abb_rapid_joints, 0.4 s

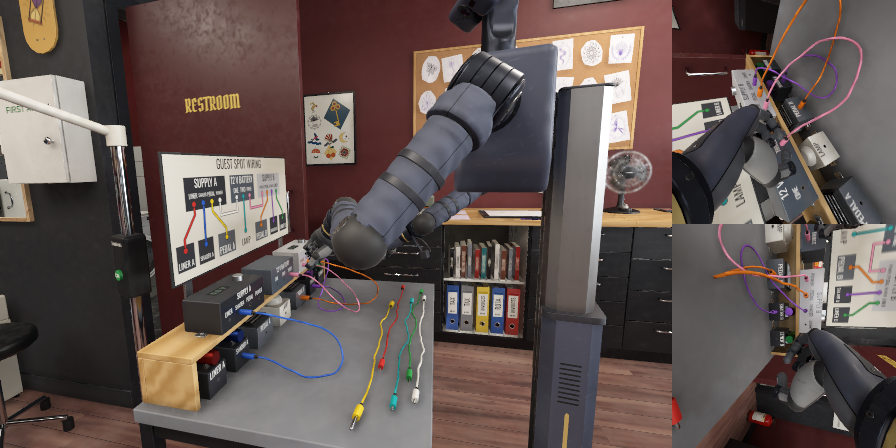R joints 7 58 -61 119 -33 -56 38, 424 -270 107, 51 -50 -70, 76 65 9, 7, tips 17 31 107, 18 63 108, 6 43 74, -10 40 66, -22 39 60. L joints 35 26 -66 105 10 -64 -18, 525 49 150, 58 36 -73, -31 93 21, 8, tips 18 -30 107, 18 -63 108, 7 -43 71, -10 -40 62, -22 -40 56. Torso joints 853. Base. Camera 44 917 435, 40 -90 -16, -91 -40 -3
T_ROB_R: MoveAbsJ [6.8,57.5,-61.2,119.3,-32.9,-56.1,38.5], vmax, fine, tool0;
T_ROB_R: g_MoveTo 7.3;
T_ROB_R: Set_thumb [17.5,30.8,106.8];
T_ROB_R: Set_index [17.7,63.1,108.2];
T_ROB_R: Set_middle [6.5,43.2,74.3];
T_ROB_R: Set_ring [-10.0,40.2,66.1];
T_ROB_R: Set_little [-21.6,39.4,59.6];
T_ROB_L: MoveAbsJ [35.1,26.4,-66.2,105.3,9.8,-63.6,-17.5], vmax, fine, tool0;
T_ROB_L: g_MoveTo 7.8;
T_ROB_L: Set_thumb [18.0,-30.2,106.5];
T_ROB_L: Set_index [17.7,-62.9,108.0];
T_ROB_L: Set_middle [6.6,-43.0,71.2];
T_ROB_L: Set_ring [-9.7,-40.2,62.1];
T_ROB_L: Set_little [-21.8,-40.0,56.0];
Set_torso [852.9];
Set_base [0.0,0.0,0.0];

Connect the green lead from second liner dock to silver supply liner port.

T_ROB_R: MoveAbsJ [0.5,53.4,-60.5,119.9,-37.7,-66.9,43.2], vmax, fine, tool0;
T_ROB_R: g_MoveTo 7.0;
T_ROB_R: Set_thumb [17.5,30.5,107.1];
T_ROB_R: Set_index [17.6,63.0,108.2];
T_ROB_R: Set_middle [6.5,43.3,74.5];
T_ROB_R: Set_ring [-10.0,40.4,65.8];
T_ROB_R: Set_little [-21.5,39.5,59.4];
T_ROB_L: MoveAbsJ [22.4,27.4,-65.0,115.1,-11.0,-76.1,-0.8], vmax, fine, tool0;
T_ROB_L: g_MoveTo 7.5;
T_ROB_L: Set_thumb [17.9,-30.0,106.5];
T_ROB_L: Set_index [17.6,-62.9,107.9];
T_ROB_L: Set_middle [6.5,-43.1,73.9];
T_ROB_L: Set_ring [-9.7,-40.2,65.1];
T_ROB_L: Set_little [-21.6,-39.7,57.9];
